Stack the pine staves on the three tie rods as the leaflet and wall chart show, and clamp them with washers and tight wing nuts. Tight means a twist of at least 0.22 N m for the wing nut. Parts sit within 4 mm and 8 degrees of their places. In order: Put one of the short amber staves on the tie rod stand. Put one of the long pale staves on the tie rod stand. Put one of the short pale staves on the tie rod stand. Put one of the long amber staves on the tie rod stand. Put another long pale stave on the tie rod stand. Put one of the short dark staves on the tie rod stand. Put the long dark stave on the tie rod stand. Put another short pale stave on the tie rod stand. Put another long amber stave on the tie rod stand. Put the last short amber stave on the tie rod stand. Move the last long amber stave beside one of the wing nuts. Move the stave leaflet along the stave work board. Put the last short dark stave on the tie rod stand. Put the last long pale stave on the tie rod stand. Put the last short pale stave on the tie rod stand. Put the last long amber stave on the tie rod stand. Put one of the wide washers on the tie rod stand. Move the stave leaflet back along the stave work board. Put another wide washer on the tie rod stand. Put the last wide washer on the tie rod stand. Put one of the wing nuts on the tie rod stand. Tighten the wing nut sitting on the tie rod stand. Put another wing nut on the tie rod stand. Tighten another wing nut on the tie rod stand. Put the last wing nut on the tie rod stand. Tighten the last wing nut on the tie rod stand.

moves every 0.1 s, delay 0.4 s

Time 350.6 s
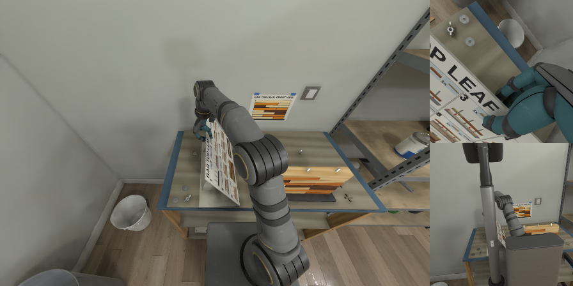C547 R493614360550586502414550497012t513527605i518551606m504552605e524560292 E500547

Rt500506498i499494498m500499499
Rt502517492i498488495m500496497
Rt503528485i498482491m500493495
Rt504530483i499480489m501492495
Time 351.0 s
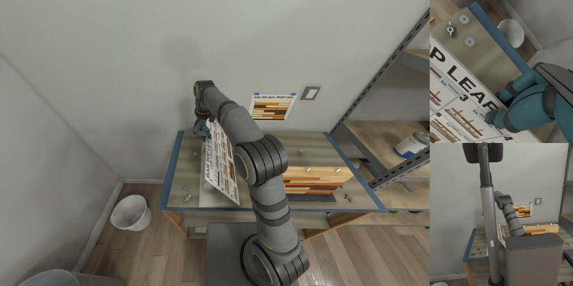C547 R493614360550586502414550497002t513532605i518545606m504546605e524560292 E500547

Rt504531484i499479489m501492496
Rt504529484
hold
hold
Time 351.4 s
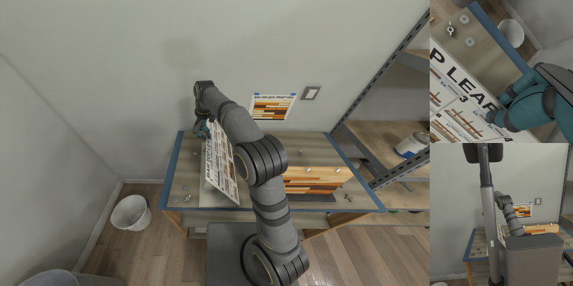C547 R493614360550586502414550497000t512533604i516543606m503544604e524560292 E500547

hold
R501498499
hold
hold
R501499500
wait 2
